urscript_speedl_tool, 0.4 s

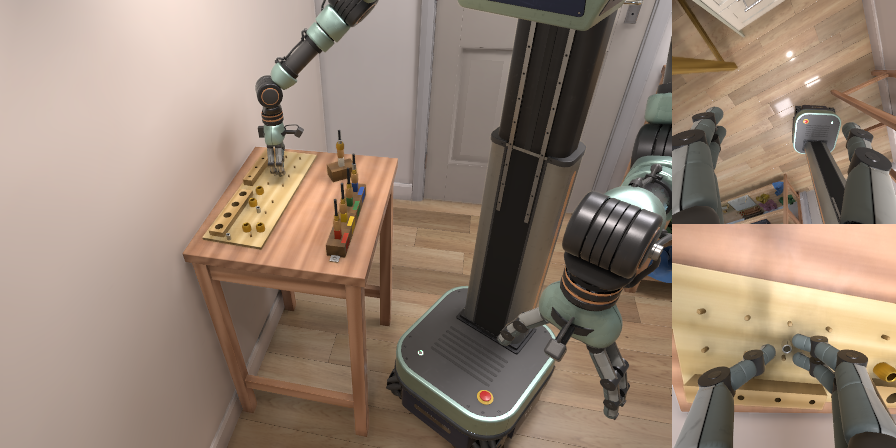R -216 814 1231, 0 100 -6, -8 -6 -99, 18, tips 0 -18 145, 12 17 146, -12 17 146. L 256 581 375, 0 100 0, -72 0 69, 126, tips 0 75 145, 12 -74 147, -12 -74 147. Base. Camera 850, -4 65 76, 100 6 0

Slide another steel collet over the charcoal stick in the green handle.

speedl(in_tool([0.001, -0.002, 0.015, 0.00, 0.00, 0.00]), a=5) # right
rq_move(220) # right
set_thumb([0.000, 0.000, 0.000]) # right
set_index([0.000, 0.000, 0.000]) # right
set_middle([0.000, 0.000, 0.000]) # right
speedl(in_tool([0.000, 0.000, 0.000, 0.00, 0.00, 0.00]), a=5) # left
rq_move(0) # left
set_thumb([0.000, 0.000, 0.000]) # left
set_index([0.000, 0.000, 0.000]) # left
set_middle([0.000, 0.000, 0.000]) # left
set_base([0.000, 0.000, 0.000])
